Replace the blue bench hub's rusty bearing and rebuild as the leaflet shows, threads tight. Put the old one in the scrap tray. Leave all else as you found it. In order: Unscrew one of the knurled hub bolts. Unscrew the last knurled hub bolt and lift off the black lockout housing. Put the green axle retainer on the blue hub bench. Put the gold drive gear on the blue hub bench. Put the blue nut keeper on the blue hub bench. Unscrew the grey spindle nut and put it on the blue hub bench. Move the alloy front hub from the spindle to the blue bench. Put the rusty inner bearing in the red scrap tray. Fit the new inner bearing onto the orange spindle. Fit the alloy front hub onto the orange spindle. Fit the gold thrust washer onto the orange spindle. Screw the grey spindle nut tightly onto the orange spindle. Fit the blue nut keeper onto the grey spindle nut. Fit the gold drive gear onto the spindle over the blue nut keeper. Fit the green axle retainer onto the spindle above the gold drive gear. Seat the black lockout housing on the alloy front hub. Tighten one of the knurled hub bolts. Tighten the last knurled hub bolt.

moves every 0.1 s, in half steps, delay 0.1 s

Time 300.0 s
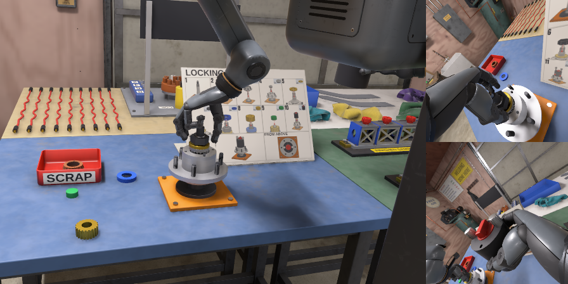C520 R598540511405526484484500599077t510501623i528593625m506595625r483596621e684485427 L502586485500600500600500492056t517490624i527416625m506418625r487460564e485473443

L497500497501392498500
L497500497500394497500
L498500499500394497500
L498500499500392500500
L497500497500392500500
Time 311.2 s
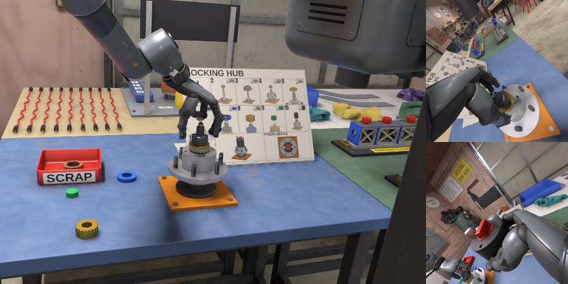C520 R598540511405526484484500599077t510501623i528593625m506595625r483595621e684486427 L502584485499600498417498445067t517496624i527411625m506412625r487460566e452490406

Ri499476499m499487499r501493501 L507494498503432500500
Ri499476499m499487499 L503490500503454500500
Ri499476499m499487499 L498484499500478500500
Rt508543495i499476499m499487499r501494500 L498474496
Ri499476499m499487499 L497458495
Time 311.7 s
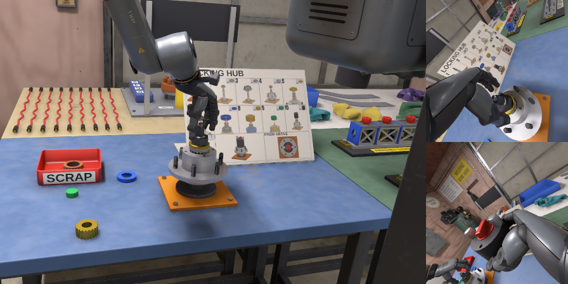C520 R598540512405526484484500599077t510501623i528593625m506595625r483595621e684486427 L503582485500600499457499410067t517495624i527411625m506412625r487460566e456467417

L495450496
Ri499476499m499487499 L494454498500500500500
Ri499476499m499487499r501493501 L489470501500494500500
Rt508542496i499476500m499487500 L482496506500482500500
Ri499476500m499487500 L472520508500472500500
